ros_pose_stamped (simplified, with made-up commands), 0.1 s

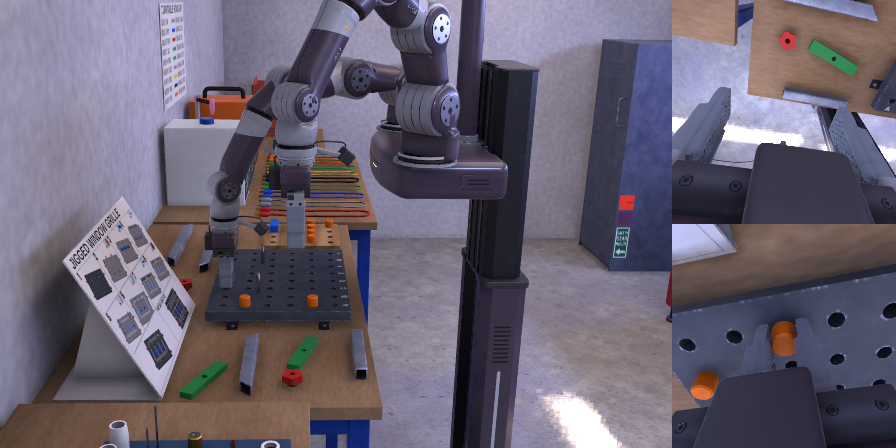R 488 36 56, 0 0 -100, 0 -100 0, 23. L 322 434 301, 0 0 -100, 0 -100 0, 94. Base. Camera 310 1671 692, -4 -96 -29, -100 4 2
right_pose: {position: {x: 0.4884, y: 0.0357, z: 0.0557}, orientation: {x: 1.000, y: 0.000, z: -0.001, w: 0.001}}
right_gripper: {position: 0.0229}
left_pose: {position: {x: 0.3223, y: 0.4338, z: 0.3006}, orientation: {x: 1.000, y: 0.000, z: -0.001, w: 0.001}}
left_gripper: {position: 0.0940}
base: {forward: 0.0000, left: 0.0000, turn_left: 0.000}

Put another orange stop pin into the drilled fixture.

right_pose: {position: {x: 0.4891, y: 0.0352, z: 0.0507}, orientation: {x: 1.000, y: 0.000, z: 0.000, w: 0.001}}
right_gripper: {position: 0.0000}
left_pose: {position: {x: 0.3224, y: 0.4337, z: 0.3006}, orientation: {x: 1.000, y: 0.000, z: 0.000, w: 0.000}}
base: {forward: -0.0001, left: -0.0001, turn_left: 0.000}
